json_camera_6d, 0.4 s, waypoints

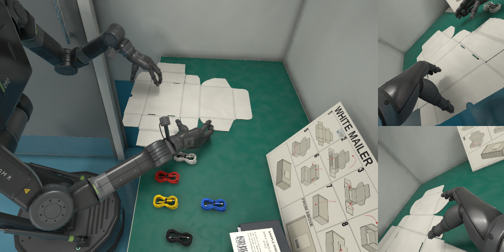R 17 -12 943, 4 -47 88, 100 6 -1, 96, tips 15 -12 123, 21 104 125, 4 107 125, -12 107 122, -28 104 102. L -188 -191 1111, 0 70 71, -99 -10 9, 96, tips 15 12 123, 21 -102 126, 4 -107 125, -13 -107 122, -28 -104 102. Base. Camera 1533, 4 -70 -71
{"right": {"position": [0.017, -0.012, 0.943], "rotation": [0.050, -0.883, -0.467, 0.998, 0.063, -0.013], "gripper": 0.096, "thumb": [0.015, -0.012, 0.123], "index": [0.021, 0.104, 0.125], "middle": [0.004, 0.107, 0.125], "ring": [-0.012, 0.107, 0.122], "little": [-0.028, 0.104, 0.102]}, "left": {"position": [-0.188, -0.191, 1.111], "rotation": [-0.132, 0.704, -0.698, -0.991, -0.097, 0.089], "gripper": 0.096, "thumb": [0.015, 0.012, 0.123], "index": [0.021, -0.102, 0.126], "middle": [0.004, -0.107, 0.125], "ring": [-0.013, -0.107, 0.122], "little": [-0.028, -0.104, 0.102]}, "base": [0.000, 0.000, 0.000]}

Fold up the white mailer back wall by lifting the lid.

{"right": {"position": [0.018, -0.008, 0.947], "rotation": [0.053, -0.884, -0.465, 0.998, 0.068, -0.016], "gripper": 0.096, "thumb": [0.015, -0.012, 0.123], "index": [0.021, 0.106, 0.124], "middle": [0.004, 0.107, 0.125], "ring": [-0.013, 0.107, 0.122], "little": [-0.028, 0.104, 0.102]}, "left": {"position": [-0.187, -0.160, 1.151], "rotation": [-0.146, 0.709, -0.689, -0.988, -0.066, 0.142], "gripper": 0.096, "thumb": [0.015, 0.012, 0.123], "index": [0.021, -0.106, 0.124], "middle": [0.004, -0.106, 0.125], "ring": [-0.013, -0.107, 0.122], "little": [-0.028, -0.104, 0.102]}, "base": [0.000, 0.000, 0.000]}
